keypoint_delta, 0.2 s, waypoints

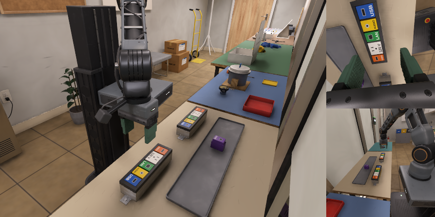R -59 319 433, 1 100 -1, -85 1 53, 66. Base. Camera 481, 1 49 87, 100 -2 0

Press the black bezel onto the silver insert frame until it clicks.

R500499500499501500499501501 B500500500
